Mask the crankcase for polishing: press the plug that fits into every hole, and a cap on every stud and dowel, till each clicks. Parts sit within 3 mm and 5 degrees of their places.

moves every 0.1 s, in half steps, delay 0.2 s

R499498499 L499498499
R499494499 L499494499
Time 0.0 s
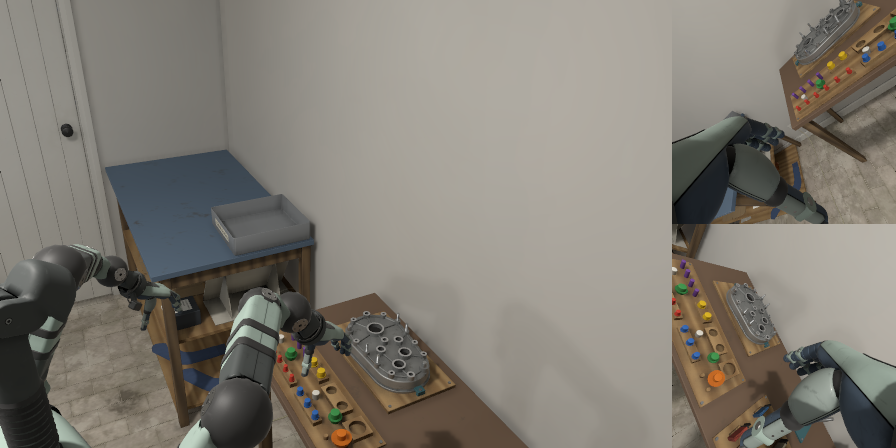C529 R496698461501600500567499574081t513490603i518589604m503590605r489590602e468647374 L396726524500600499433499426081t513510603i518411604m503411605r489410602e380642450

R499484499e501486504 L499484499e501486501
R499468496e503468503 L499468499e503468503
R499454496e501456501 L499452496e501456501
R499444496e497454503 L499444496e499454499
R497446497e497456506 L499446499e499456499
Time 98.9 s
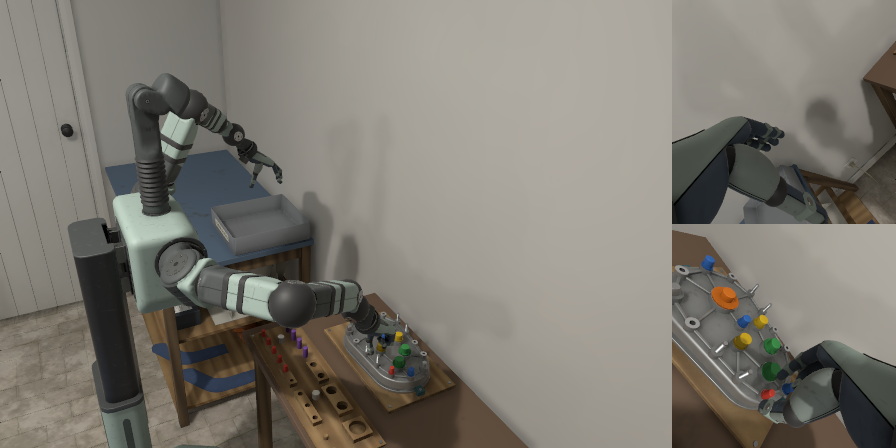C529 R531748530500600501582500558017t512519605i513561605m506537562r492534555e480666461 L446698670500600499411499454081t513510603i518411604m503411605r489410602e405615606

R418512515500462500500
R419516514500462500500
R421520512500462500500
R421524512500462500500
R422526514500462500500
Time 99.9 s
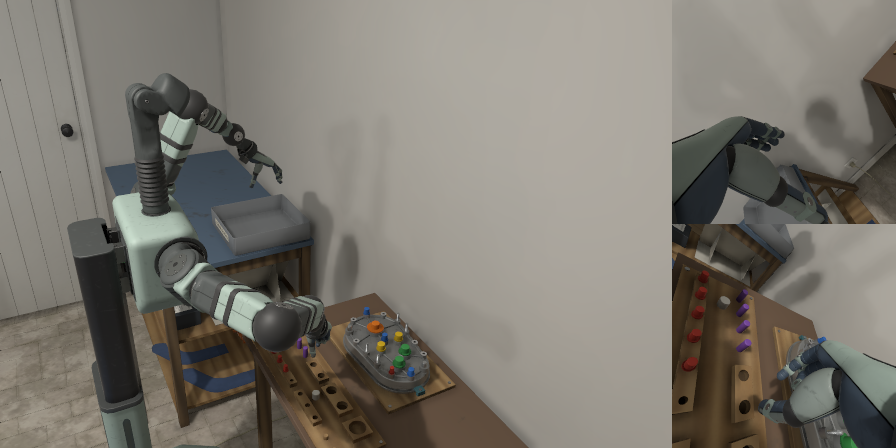C529 R490757537500600500525500597017t512519605i513561605m506537562r492534555e474673453 L446698670500600499411499454081t513510603i518411604m503411605r489410602e405615606

R435544510500462500500e530516537
R447540509500470500500e526520533
R464530506500478500500
R482514504
R493504501500496500500
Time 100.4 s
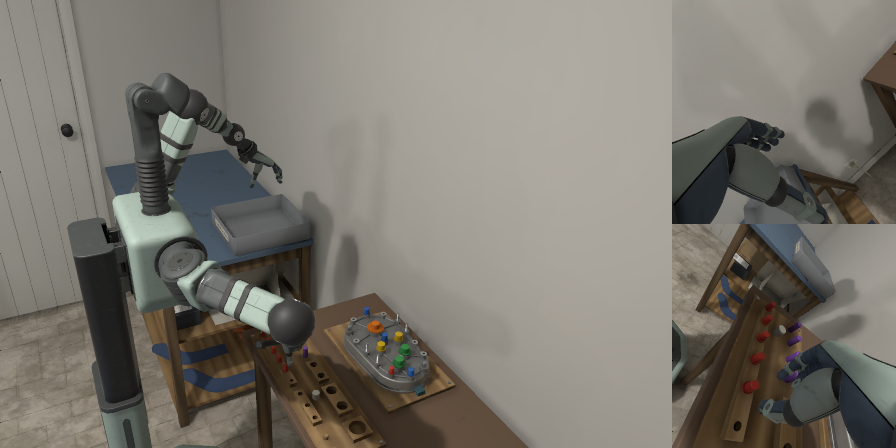C529 R474768540500600500493500600017t512519605i513561605m506537562r492534555e481676461 L446698671500600499411499454081t513510603i518411604m503411605r489410602e405615606

hold
hold
hold
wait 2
R500500500
hold
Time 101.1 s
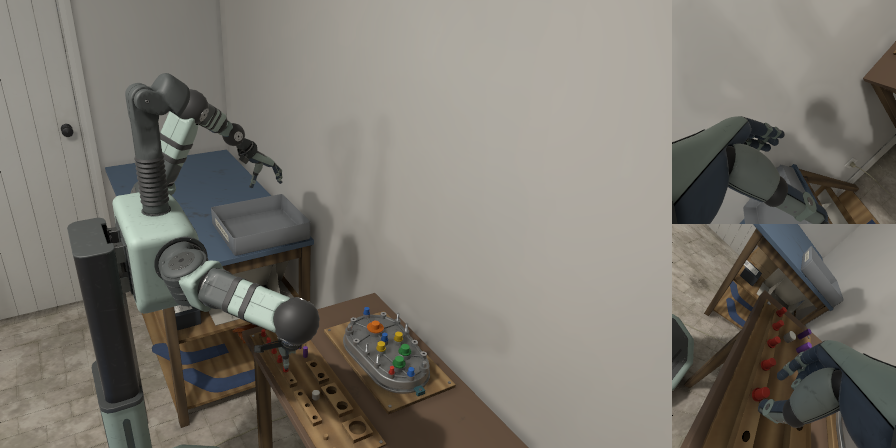C529 R472770540500600500487500599017t512519605i513561605m506537562r492534555e482677463 L446698671500600499411499454081t513510603i518411604m503411605r489410602e405615606

hold
hold
R496514498t501506499i500497500
R494526497t501507499i500495500
R496528498
R497520500t500504500i500495500
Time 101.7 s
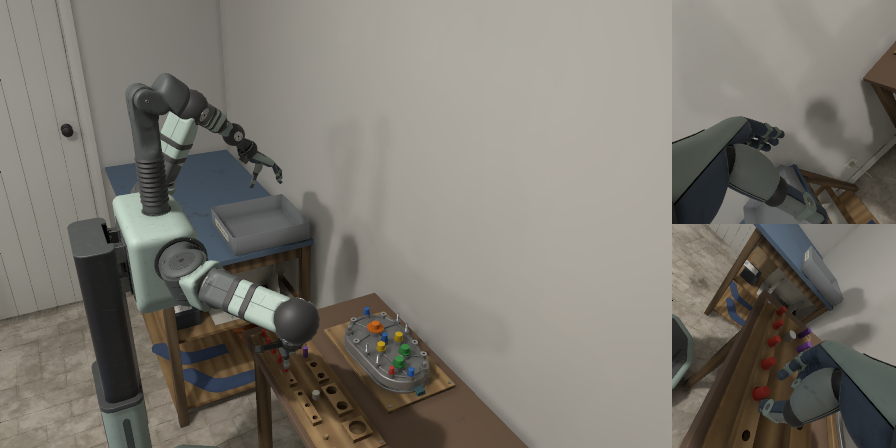C529 R472771540500600500487500599016t512520605i513560605m506537562r492534555e483677463 L446698671500600499411499454081t513510603i518411604m503411605r489410602e405615606

R497510500i500495500
Rt499503500i500495500
Rt500503500i501495500
Rt500504500i501495500
Rt500504500i501495500
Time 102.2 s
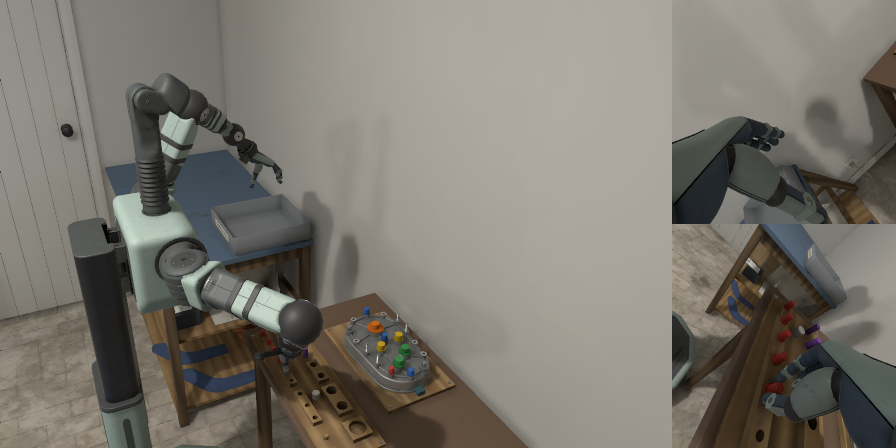C529 R472776540500600500487500599005t513527604i513553605m506537562r492534555e484680465 L446698671500600499411499454081t513510603i518411604m503411605r489410602e405615606

R500500500t500502499i500497499
Rt501505498i501494497m500500499r500500498
R497498500m500500497
R497480500t501508498i501493498r500500497
R500460500m500500497
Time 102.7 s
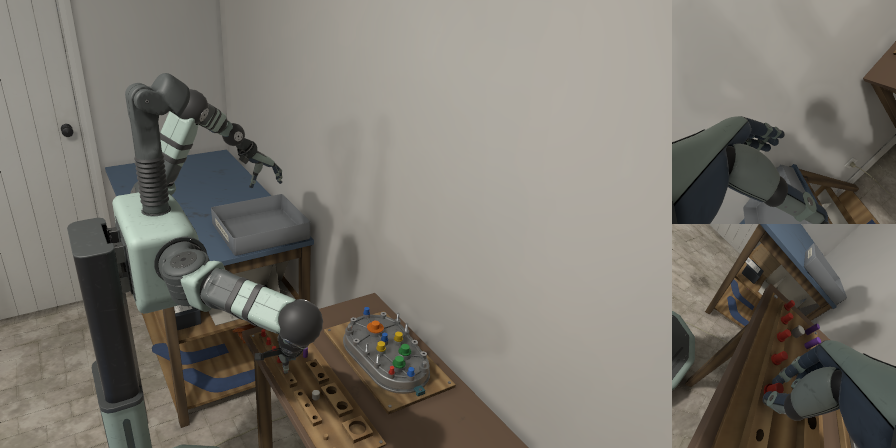C529 R472776540500600500487500599002t513528604i513549605m506537562r492534555e484680465 L446698671500600499411499454081t513510603i518411604m503411605r489410602e405615606

R514454503500506500500m500500497r500500498
R534460504500512500500i501492498r500500498
R559460507500518500500m500500497r500500498
R582456507500524500500r500501498
R595460506500526500500
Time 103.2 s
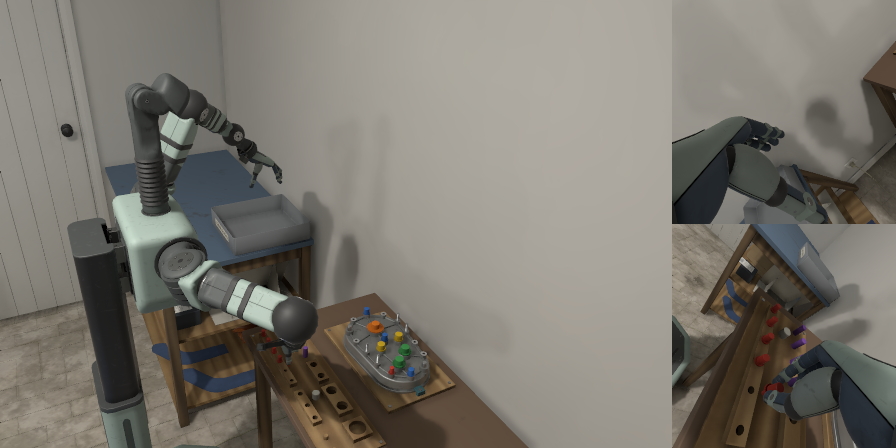C529 R475768540500600500491500600001t513529604i513549606m506537557r492534551e481675462 L446698670500600499411499454081t513510603i518411604m503411605r489410602e405615606

R599466508500526500500
R600470509500526500500e510486516
R602474508499526499500m500501499r500501499
R603478509499528499500
R604480511499528499500
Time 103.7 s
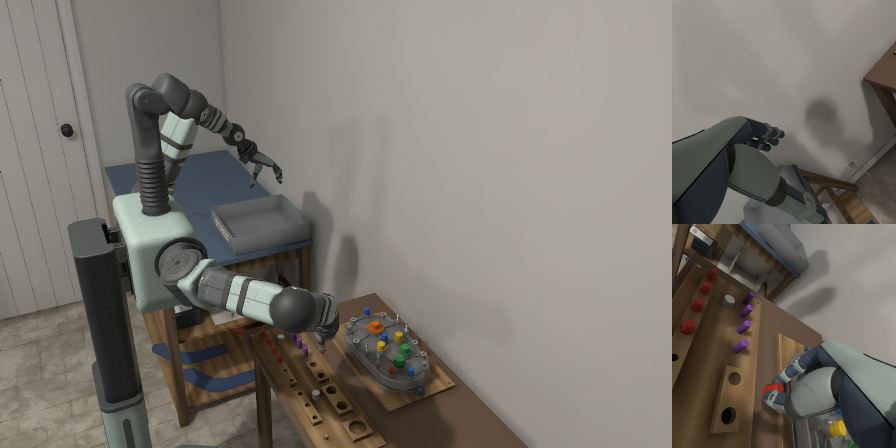C529 R500758542500600500514500599001t513529604i514549606m506537555r492535549e481670463 L446698671500600499411499454081t513510603i518411604m503411605r489410602e405615606

R603484509500526500500
R605484508501526499500
R605486508500526497500
R605490508499526499500
R603494509499526499500e526518559
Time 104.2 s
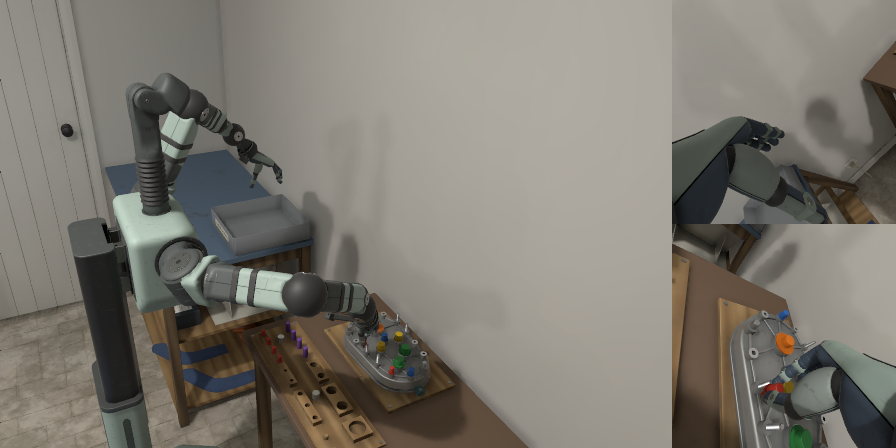C529 R528754544499600500538500593002t513529604i514549606m506538554r492536548e486667472 L446698671500600499411499454081t513510603i518411604m503411605r489410602e405614606

R603498509500528497500
R599510508501528499500
R592520506500526500500
R572524506499520499500
R549522502500516497500
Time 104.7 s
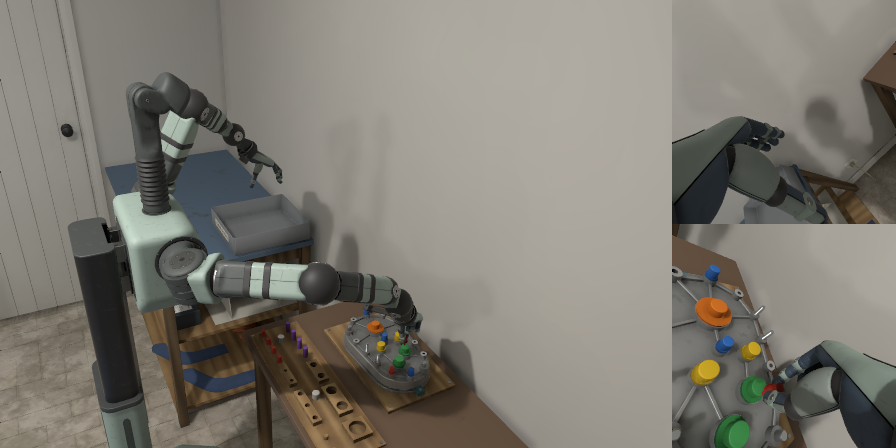C529 R556753546500600500559500581002t513529604i514549606m506538554r492536548e493671488 L446698671500600499411499454081t513510603i518411604m503411605r489410602e405614606

R525518501
R507514499
R496508498
R496502498
hold
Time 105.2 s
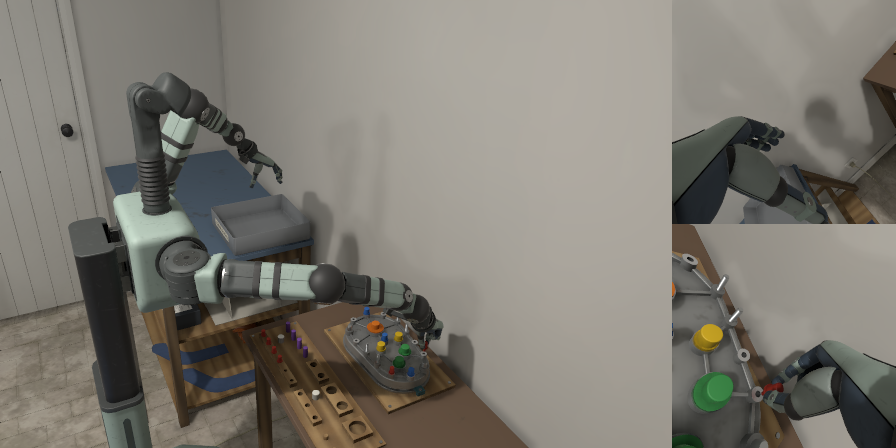C529 R568759547500600500568500574002t513529604i514549606m506538554r492536548e495680499 L446698671500600499411499454081t513510603i518411604m503411605r489410602e405614606

hold
hold
hold
R494496500
hold
hold
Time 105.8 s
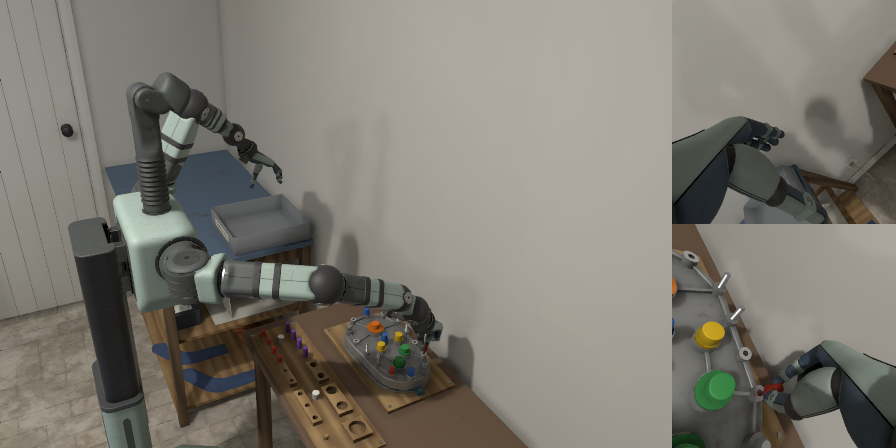C529 R568760547500600500568500574002t513529604i514549606m506538554r492536548e495680499 L446698671500600499411499454081t513510603i518411604m503411605r489410602e405614606

hold
R496500501501500499500
R496504501503500497500
R496510498
R496514498
R497510500
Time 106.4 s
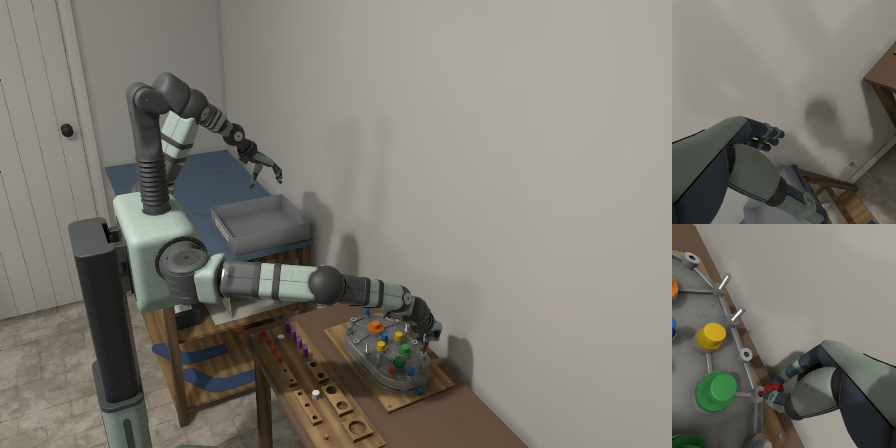C529 R567760548501600501568498574002t513529604i514549606m506538554r492536548e495680498 L446698671500600499411499454081t513510603i518411604m503411605r489410602e405614606

hold
hold
hold
R496506498t500510497i501490496
R496516498t501511497i502489496m500500499r500501499
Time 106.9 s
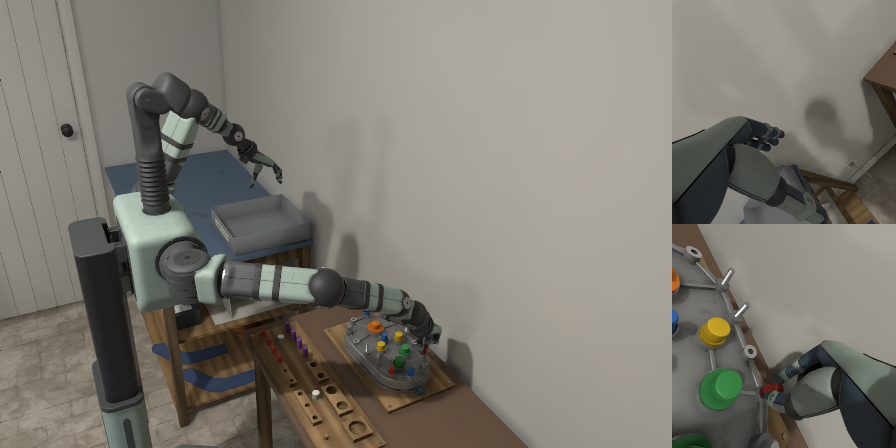C529 R567762548501600502568498574002t513529604i514549606m506538554r492536548e495682498 L446698671500600499411499454081t513510603i518411604m503411605r489410602e405614606

R496524498
R496526496
R494534494
R493542493
R493542493
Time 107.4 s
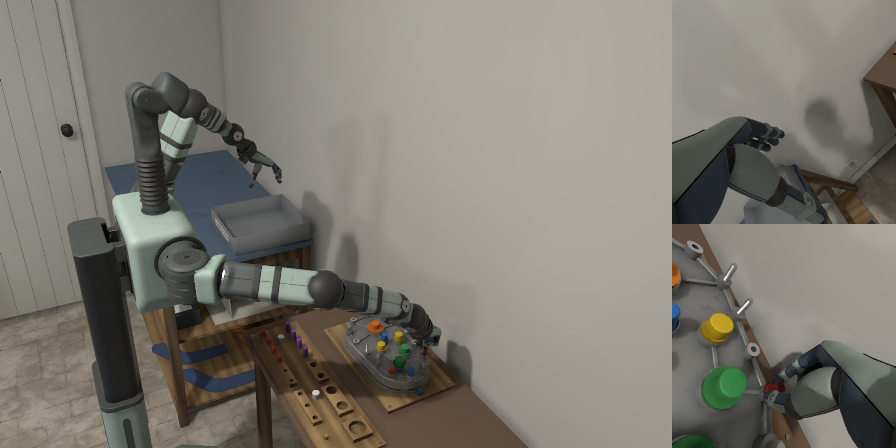C529 R567765548502600502568497574001t513530604i514548605m506538553r492536548e495684499 L445698671500600499411500454081t513510603i518411604m503411605r489410602e405614606

R493538493
R494520494t500507498i500493498
R496502496m500500501r500499501
R497496497
R497494497t501509497i501491497
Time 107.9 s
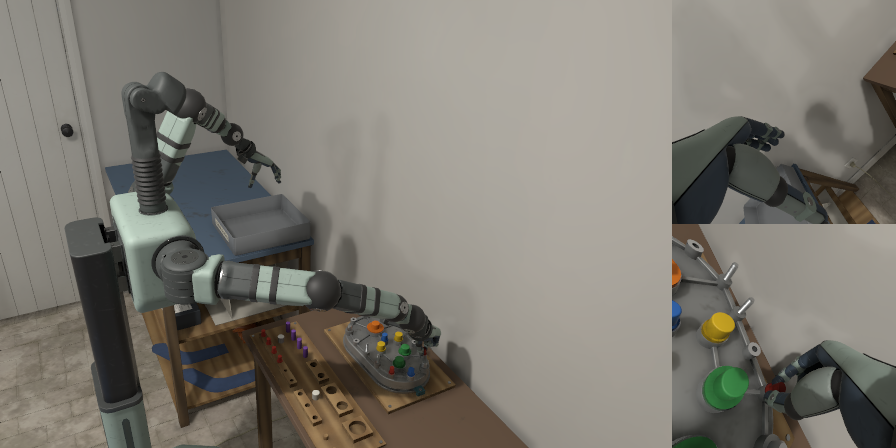C529 R567765548503600502568496573001t513529604i514548605m506538553r492537547e495685500 L445698671500600499411500454081t513510603i518411604m503411605r489410602e406615607

R494494497t501511497
R494494497t501512496i502490496m500500499r500500499
hold
hold
Rt500508497i501492497
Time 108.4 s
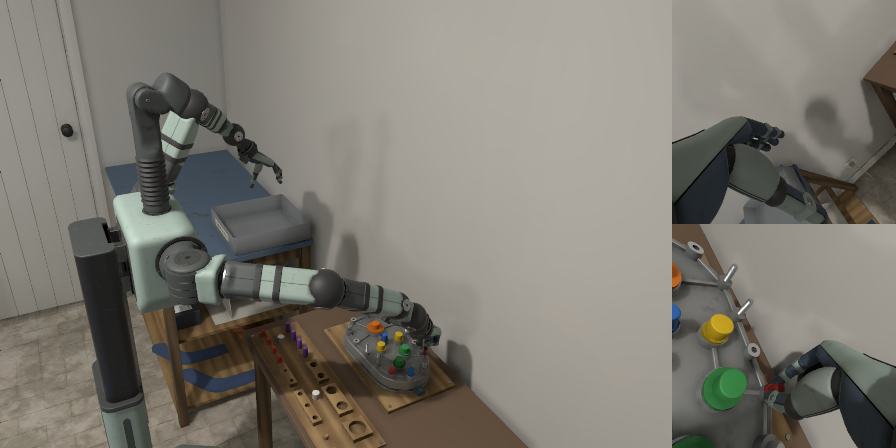C529 R567764548501600502568498574001t513529604i513549605m506538554r492536548e495683499 L446698671500600499411499454081t513510603i518411604m503411605r489410602e405614606

R497496500t500503499i500497499
Rt500499500i499500500
Ri500501500
Rt500499500
R496494498t500499500i500501500
R496484498t500497500i500503500
R494470500t500494500i499507500m500499502r500499503
